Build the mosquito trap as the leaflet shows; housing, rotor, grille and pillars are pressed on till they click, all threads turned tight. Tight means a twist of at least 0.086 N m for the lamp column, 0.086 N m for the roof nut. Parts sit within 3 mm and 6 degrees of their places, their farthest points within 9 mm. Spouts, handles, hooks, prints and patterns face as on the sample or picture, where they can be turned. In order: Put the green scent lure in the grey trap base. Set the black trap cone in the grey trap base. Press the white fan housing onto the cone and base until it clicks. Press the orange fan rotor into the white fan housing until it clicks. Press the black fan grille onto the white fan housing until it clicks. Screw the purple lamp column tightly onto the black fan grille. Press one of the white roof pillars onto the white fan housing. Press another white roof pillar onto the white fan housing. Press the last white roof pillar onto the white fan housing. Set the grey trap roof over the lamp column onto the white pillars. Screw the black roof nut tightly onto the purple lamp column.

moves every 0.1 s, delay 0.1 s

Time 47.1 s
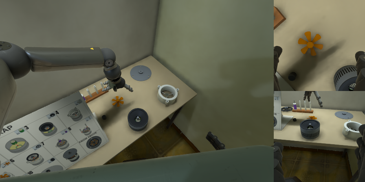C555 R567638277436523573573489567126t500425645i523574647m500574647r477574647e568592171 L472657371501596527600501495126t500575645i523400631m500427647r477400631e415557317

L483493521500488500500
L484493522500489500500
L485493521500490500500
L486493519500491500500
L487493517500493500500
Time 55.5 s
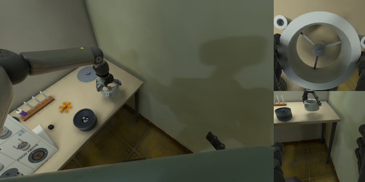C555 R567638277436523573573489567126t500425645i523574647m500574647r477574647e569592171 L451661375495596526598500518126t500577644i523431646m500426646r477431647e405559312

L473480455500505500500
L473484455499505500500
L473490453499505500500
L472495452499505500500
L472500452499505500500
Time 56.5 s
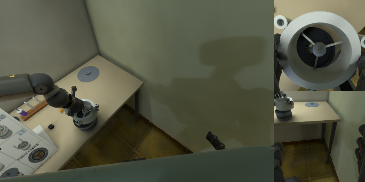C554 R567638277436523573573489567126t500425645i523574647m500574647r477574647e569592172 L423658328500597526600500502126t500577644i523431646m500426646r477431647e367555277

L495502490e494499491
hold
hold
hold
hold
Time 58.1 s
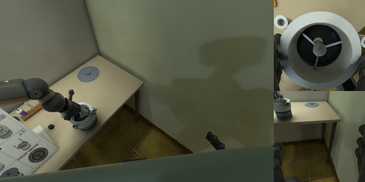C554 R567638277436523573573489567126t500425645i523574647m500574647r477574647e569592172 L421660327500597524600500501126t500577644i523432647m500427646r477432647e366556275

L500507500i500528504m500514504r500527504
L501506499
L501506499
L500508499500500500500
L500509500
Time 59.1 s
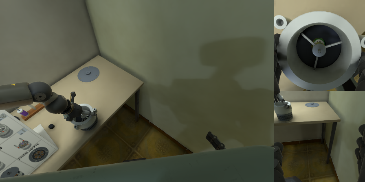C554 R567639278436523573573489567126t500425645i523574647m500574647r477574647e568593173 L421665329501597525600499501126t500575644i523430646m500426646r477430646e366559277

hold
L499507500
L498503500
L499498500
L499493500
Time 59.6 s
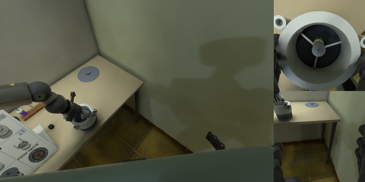C554 R567638277436523573573489567126t500425645i523574647m500574647r477574647e569592172 L421665328501597524600499501126t500574644i523430646m500426645r477430646e366558276

L499490500
L501490498
L501493498
hold
hold
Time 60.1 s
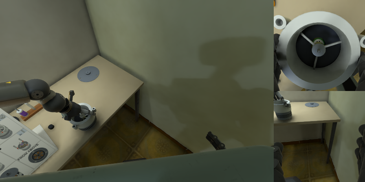C554 R567638277436523573573489567126t500425645i523574647m500574647r477574647e569592172 L421662328500597524600499501126t500574644i523430646m500426645r477430646e366557275

L501498499
L501499499
L501501499
L501504499
L501506499
L501507499t500469507i500518504m500514505r500518504
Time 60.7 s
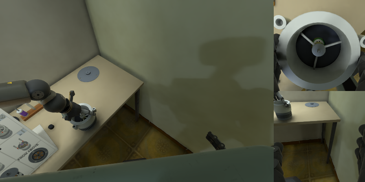C554 R567638277436523573573489567126t500425645i523574647m500574647r477574647e569592172 L421664328500597524600499501126t500574644i523430646m500426645r477430646e366558275

L500504499t500490504i500506502m500505502r500506502
L501501499t500501500i500499500m500500501r500499500
L501501499m500500501
Lm500500501r500499500
L501500499t500500501i500500501m500501500
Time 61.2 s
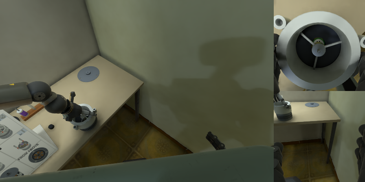C554 R567638277436523573573489567126t500425645i523574647m500574647r477574647e569592172 L421665328500597524600499501126t500578643i523427645m500422645r477428645e366558275

Lt500502500i500498500m500499499r500498500
Lt500505498i500492498m500496497r500492498
L501499499t500506496i500490497m500494496r500491497
L501492499t500504497i500493497m500496497r500494498
L500483500t500501499i500499499m500499500r500498499
L500475500m500502502
L501471499m500503502r500501500e496484497
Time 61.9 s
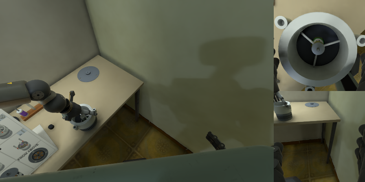C554 R567638277436523573573489567126t500425645i523574647m500574647r477574647e569592172 L421661327500597524600499501126t500583641i523419643m500417641r477419643e366556274

L500474499
R501500499 L500480499
L501488500
hold
hold
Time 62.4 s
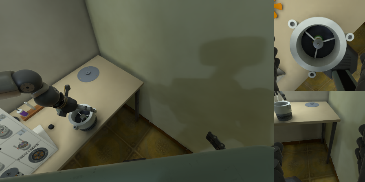C554 R567639277436523573573489567126t500425645i523574647m500574647r477574647e569592172 L421650327500597524600499501126t500582641i523420643m500420643r477420643e365551273

hold
Li500499500r500498500
Lt500498501i500493497m500502501r500493497
Lt500496502i500485492m500504502r500485492
Lt500494503i500481488m500505503r500482488
Lt500495503i500485489m500505503r500484489
Li500491493
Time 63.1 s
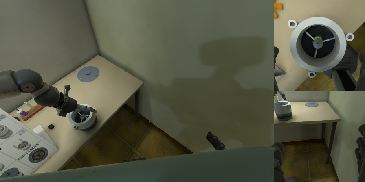C554 R567639277436523573573489567126t500425645i523574647m500574647r477574647e569592172 L421650328500597524600500501126t500579643i523404635m500423645r477405635e365551273

Li500495496r500495496
hold
hold
L498499500t500496500m500504500
L496499502t500493500m500507500
L493499504500499500500t500490500m500510500
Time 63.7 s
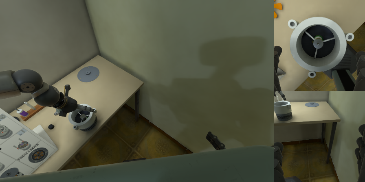C554 R567639277436523573573489567126t500425645i523574647m500574647r477574647e569592172 L420650328500597524600500501126t500574645i523397629m500428647r477398629e365551273

L491499505500498500500t500489500m500510500
L488500506500497500500t500490500m500510500
L485500507501497500500t500492500m500510500
L483500509501496500500t500494500m500510500
L481500510501495500500t500494500m500511500
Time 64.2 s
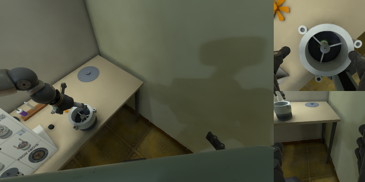C554 R567639277436523573573489567126t500425645i523574647m500574647r477574647e569592172 L414651331499597524600499506099t500560645i523397629m500444647r477398629e363552270

L479501511501494500500t500494499m500510499
L479502511501493500500t500493499m500511499
L480503511501493501500t500492500m500511500
L480505511501493501500t500492500m500511500
L480506511501492501500t500491500m500512500
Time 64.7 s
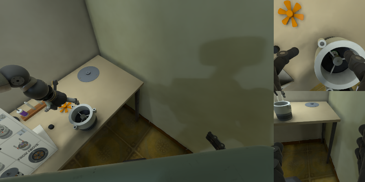C554 R567639277436523573573489567126t500425645i523574647m500574647r477574647e569592172 L402652338496597525598499518075t500552645i523397629m500459647r477398629e363553268

L480508511501492501500t500491500m500512500
L482509510501492500500t500491500m500506500
L482511509501492500500t500491500m500505500
L483512509501493501500t500491500m500504500
L483514509501493501500t500489500m500503500e503503507
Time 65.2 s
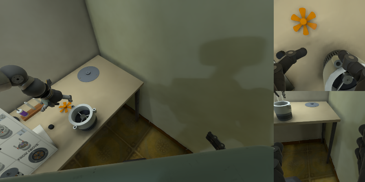C554 R567639277436523573573489567126t500425645i523574647m500574647r477574647e569592172 L391658344492596526595499532051t500540645i523397629m500471647r477398629e363555270

L484515509501493501500t500492500m500501500e504504508
L485516509501493501500t500492498i500502502m500513496r500502502e504506508
L487516507501494500500t500499500i500501500m500501500r500499500e504507507
L488516506501494500500t500497500i500501500
L490515506501495501500t500493499i500501501m500505499r500501500
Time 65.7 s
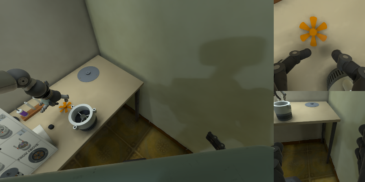C554 R567638277436523573573489567126t500425645i523574647m500574647r477574647e569592171 L382668349488596525589499545036t500531645i523399630m500477646r477397629e366558274

L491513504501496501500t500497500i500498499m500497501r500500499
L492511503
L494509502500498500500r500498498
L496506502r500498498
L498503501
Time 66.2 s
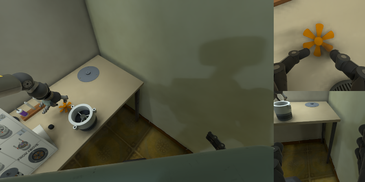C554 R567638277436523573573489567126t500425645i523574647m500574647r477574647e569592171 L378674351486596525587500549035t500528645i523397629m500475647r477401633e368561277

L500501500
L501500499r500498498
hold
hold
L500507501
L499515503501501501500
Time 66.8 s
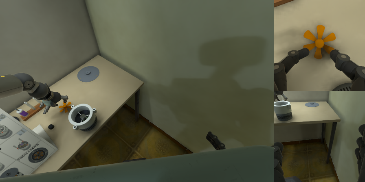C554 R567638277436523573573489567126t500425645i523574647m500574647r477574647e569592172 L377675352486596525587500549036t500528645i523397629m500475647r477404635e368562277

L499521504
L499523503501501500500t500499500m500502500r500493494
L500520501t500496500m500505500
L500515499
L501507499t500496500m500505500
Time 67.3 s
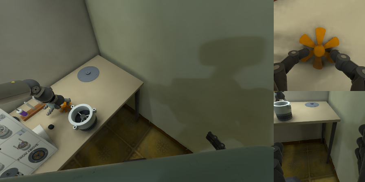C555 R567638277436523573573489567126t500425645i523574647m500574647r477574647e569592171 L376686354486596526588500548031t500526645i523397629m500477647r477400632e371568281

Lt500496500m500505500
Lt500496500m500505500
Lt500496500m500505500
Lt500496500m500505500
L500498500t500501500m500501499
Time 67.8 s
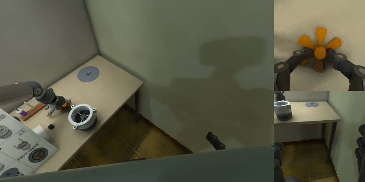C554 R567638277436523573573489567126t500425645i523574647m500574647r477574647e569592171 L376688354486595526588500548020t500521645i523397629m500483647r477399631e371569281

L500494499t500497499i500501501m500507497r500500499
L501488499t500493497i500504504m500513494r500503502
L501483499t500489496i500508506m500516494r500506505
L501481499i500508506m500514495r500506505
L500482499i500506505r500505503
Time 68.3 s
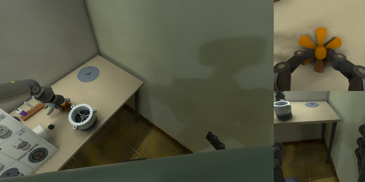C555 R567638277436523573573489567126t500425645i523574647m500574647r477574647e569592171 L376683354486595526588500548018t500521644i523403634m500485646r477405636e370565279

L501485500i500507505r500504503
L501491499
Li500507504r500505503
Li500506504r500502501
Li500507504
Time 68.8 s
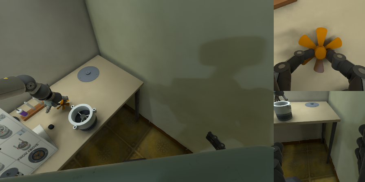C554 R567638277436523573573489567126t500425645i523574647m500574647r477574647e569592171 L376678354486595526588500548017t500520644i523412640m500485646r477412641e369563278

L501498499i500506503r500502501
L501492499i500503501r500504502
L501483498500501500500i500503501
L503472495i500503501r500504502
L507464490500501500500i500504502r500504502e491481487
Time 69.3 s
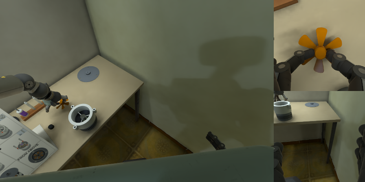C555 R567638277436523573573489567126t500425645i523574647m500574647r477574647e569592171 L376673353486595526588500547017t500520644i523419644m500485646r477416642e367560275

L513461483500502500500
L519461477r500504502
L525467472499502500500
L530473471499503500500
L535480471499503500500
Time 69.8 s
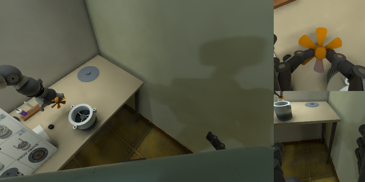C554 R567638277436523573573489567126t500425645i523574647m500574647r477574647e569592172 L388652341487595527590500544017t500520644i523422645m500485646r477420645e362552265

L539486473500502500500
L542493477500502500500
L545498482499502500500e508497522
L542505489499502500500e513500528
L538510495e515503531
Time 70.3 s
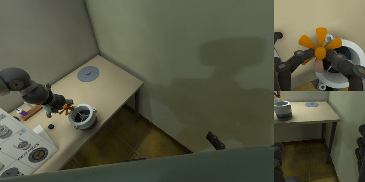C554 R567639277436523573573489567126t500425645i523574647m500574647r477574647e569592172 L408650330488595527592500540017t500520644i523422645m500485646r477421645e364552272

L528511496499501499500
L518507496
L508504496
hold
L501499499
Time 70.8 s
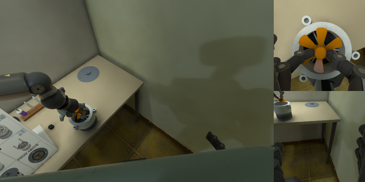C554 R567639277436523573573489567126t500425645i523574647m500574647r477574647e569592172 L418654328489596526592500539017t500520644i523422645m500485646r477421645e368554278

hold
hold
L504501497501501501500
L507504495502501501500
L506509495
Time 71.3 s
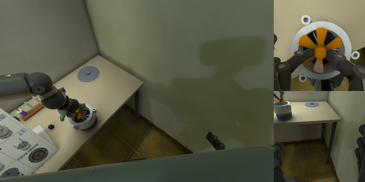C554 R567639277436523573573489567126t500425645i523574647m500574647r477574647e569592172 L420655328489595528592500538017t500520644i523422645m500485646r477421645e368554279

L503513497
L501515499500501500500
L501514499
L500511499
L500507499
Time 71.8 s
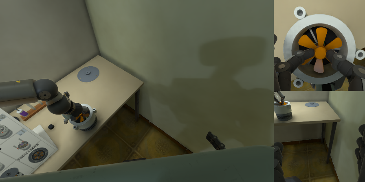C554 R567639277436523573573489567126t500425645i523574647m500574647r477574647e569592172 L421662327489595528593500538017t500520644i523422645m500485646r477421645e369558280

L501506499
L501505499
hold
hold
hold
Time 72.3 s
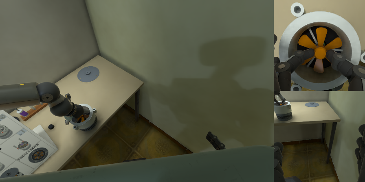C554 R567639277436523573573489567126t500425645i523574647m500574647r477574647e569592172 L421664327489595528593500538017t500520644i523422645m500485646r477421645e369560280

L500503500t500482493i500497498m500525488r500499499
L500506500t500473487m500539476r500498499
L500508500t500470484i500498499m500542471r500499499
L500511500i500501500m500543471r500501500
L500513501
